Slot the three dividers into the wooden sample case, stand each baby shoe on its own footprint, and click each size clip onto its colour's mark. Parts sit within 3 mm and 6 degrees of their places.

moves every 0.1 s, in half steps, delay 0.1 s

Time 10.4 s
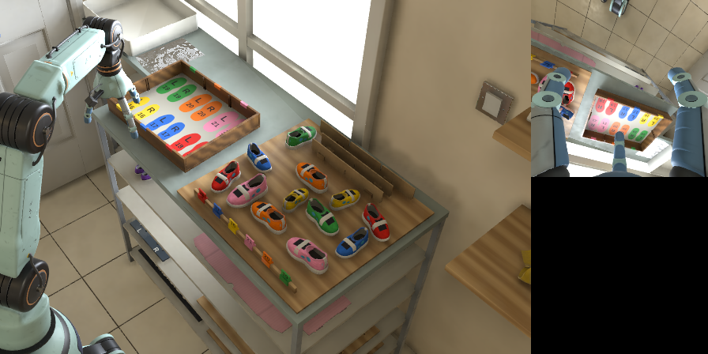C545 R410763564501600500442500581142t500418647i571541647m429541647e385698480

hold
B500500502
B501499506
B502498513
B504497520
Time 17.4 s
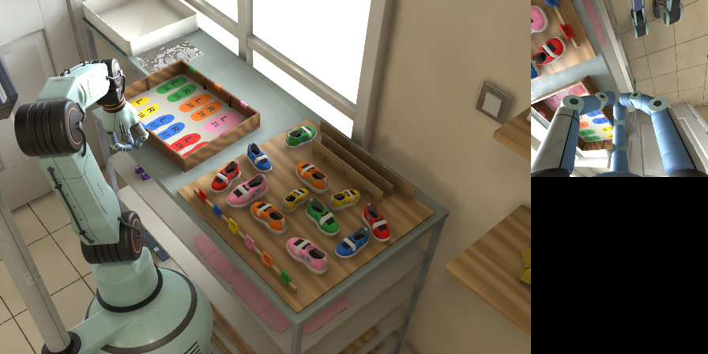C545 R415783558512599511402509520006t500484644i508504643m492504643e403692470

R506512534503508499500
R519520558503512499500
R536528577504516500500
R564532582506522501500
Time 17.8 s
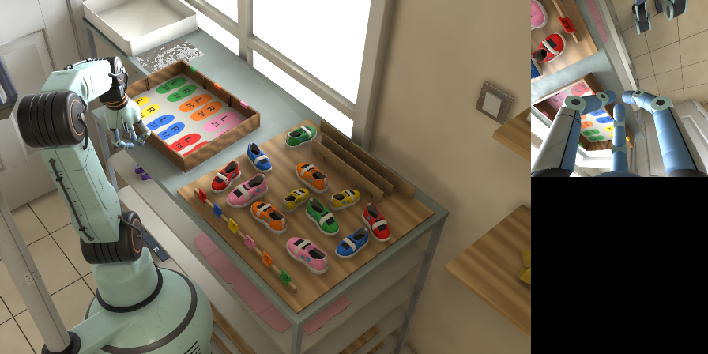C545 R417785565513598511404510525015t500484646i513507646m487507646e403692478

R590532575507526499500
R610530562507526499500
R619528547510524498500
R626524534510526498500
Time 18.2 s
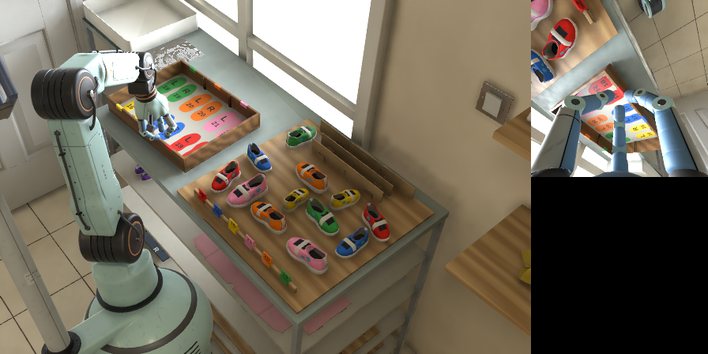C545 R435792582514598512410508542018t500483647i515508646m485508646e404693499

R630520525510526498500
R631518519508526497500
R631516515508526497500
R633516511510526498500
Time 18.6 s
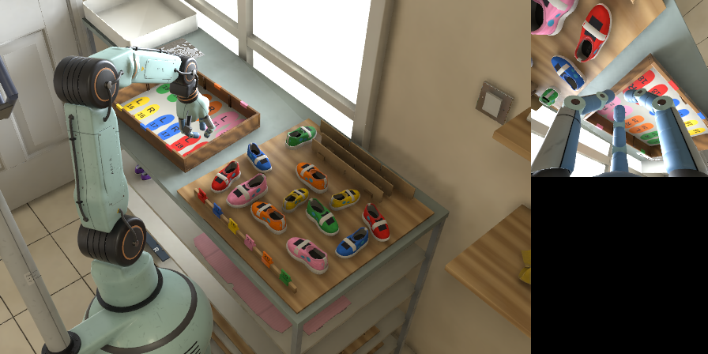C545 R463797588517597515420505559018t500483647i515508646m485508646e413697512

R634514508510526498500
R635514506509526500500
R633514505509526500500
R633512505510524498500
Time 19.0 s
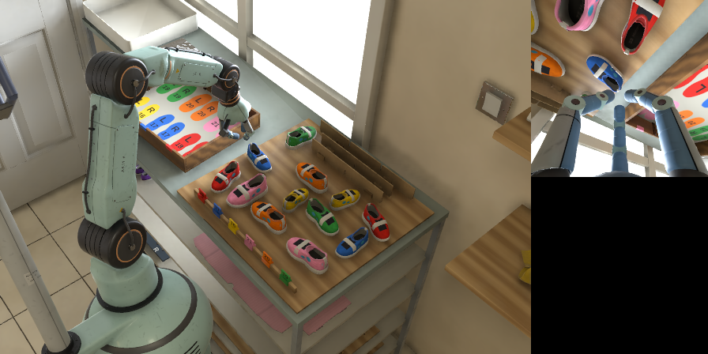C545 R492800590520596517432501574018t500483647i515508646m485508646e427702522

R634512503510524498500
R634512503510526498500
R633512505509526500500
R632512507511526501500
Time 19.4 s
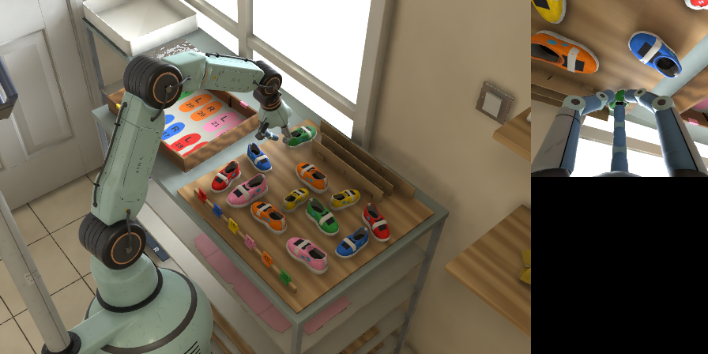C545 R521803590523595520447495585018t500483647i515508646m485508646e444710528

R634514508512524499500
R635510510512524499500
R630506512511524501500
R613504515509522500500
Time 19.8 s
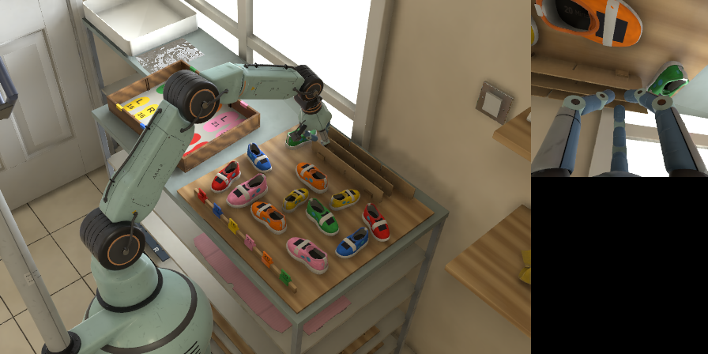C545 R550806592526594522464488593018t500483647i515508646m485508646e464724532

R595504515509518500500
R570510512507512499500
R545514508505508498500
R523510507
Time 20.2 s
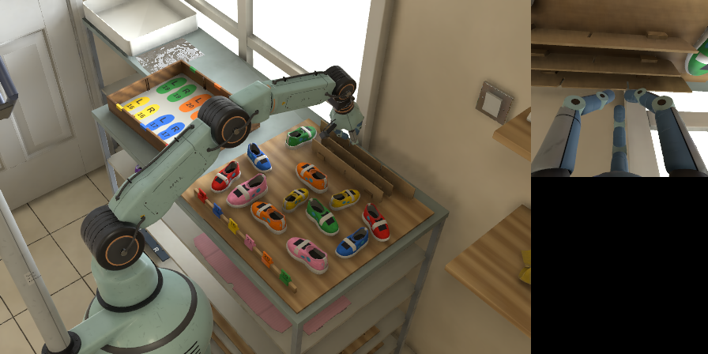C545 R571807594527593523477483596018t500483647i515508646m485508646e480744533

R512506503501502498500
hold
hold
hold
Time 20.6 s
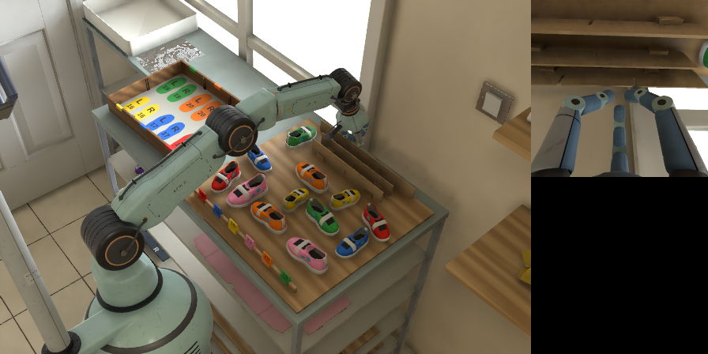C545 R574809595529593524479482596018t500483647i515508646m485508646e483749533

hold
hold
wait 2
R504502493502502501500
R510506485
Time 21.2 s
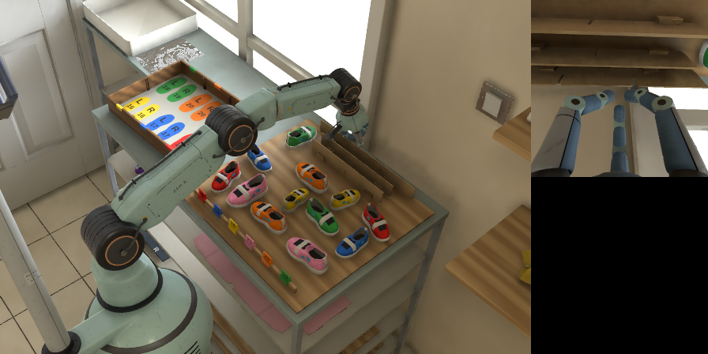C545 R574809595529593524479482596018t500483647i515508646m485508646e483749533

R512510479500504500500
R513514477500504500500
R510516485
R506520492
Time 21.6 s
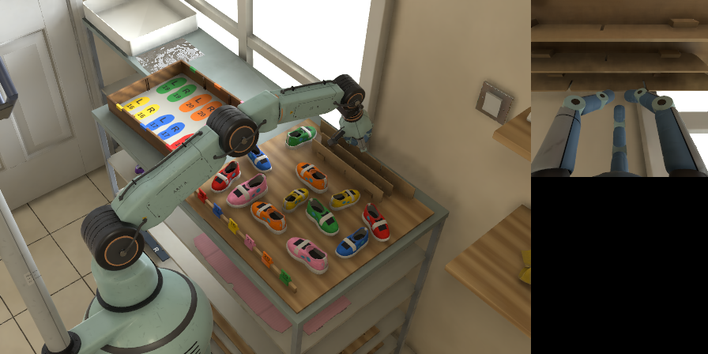C545 R577811591529593524481481596018t500483647i515508646m485508646e484748532

R502530496
R501534498
R500528500
R500520500
